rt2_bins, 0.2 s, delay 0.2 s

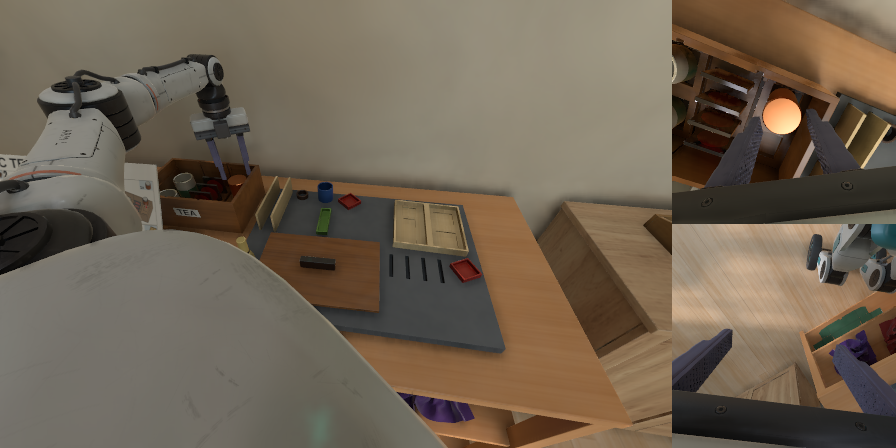R 250 -351 302, 0 0 -100, 0 100 0, 128. L 338 745 108, 0 0 -100, 94 -33 0, 56. Base. Head 49 44. Camera 124 62 534, 47 54 -69, 75 -66 0

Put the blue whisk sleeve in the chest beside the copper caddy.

0 128 128 128 128 128 128 0 154 103 134 129 128 138 135 128 128 128 128 128
